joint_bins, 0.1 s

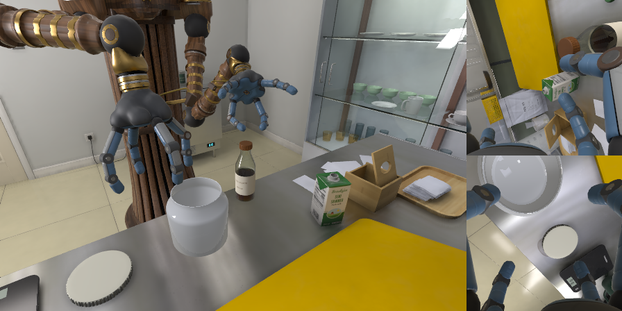R joints 42 93 -95 86 -98 74 -57, 847 -254 218, 27 1 -96, 22 -97 6, 153, tips 0 -86 179, 86 0 179, 0 86 179, -86 0 179. L joints -43 28 40 121 4 -89 21, 784 67 259, 78 -32 -54, -63 -50 -60, 161, tips 0 42 178, 139 0 161, 0 -139 161, -46 0 179. Torso joints 379. Camera 1351 -370 508, -75 48 -46, 54 84 -1

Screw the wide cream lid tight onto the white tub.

125 128 128 108 140 138 95 200 128 128 128 128 128 128 128 128 128 128 128 128 120 128 124 130 117 124 136 211 128 128 128 128 128 128 128 128 128 128 128 128 127
